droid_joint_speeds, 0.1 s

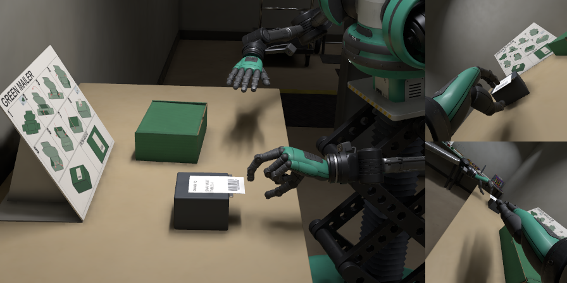R joints 5 60 -18 135 84 -38 -34, 369 -76 887, 18 41 -89, 34 83 45, 30, tips 56 104 74, 27 143 97, 4 153 102, -18 147 96, -40 123 85. L joints -22 16 26 120 92 -28 -65, 462 342 859, 73 -16 -66, -65 14 -75, 42, tips 15 -19 124, 24 -75 125, 6 -75 125, -10 -40 66, -22 -39 60. Torso joints 231. Base. Camera 822 1468 1446, -20 -90 -39, -98 21 2

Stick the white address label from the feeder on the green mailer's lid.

[0.02, -0.01, -0.01, -0.01, 0.00, -0.01, 0.00, 0.69, 0.000, 0.000, 0.000, 0.000, 0.000, 0.000, 0.000, 0.000, 0.000, 0.000, 0.000, 0.000, 0.000, 0.000, 0.000, 0.29, -0.11, -0.13, -0.22, 0.16, 0.03, -0.31, 0.63, -0.001, -0.042, 0.000, 0.000, 0.042, 0.000, 0.000, 0.045, -0.001, 0.000, 0.000, 0.000, 0.000, 0.000, 0.000, 0.000, 0.000, 0.000, 0.00]
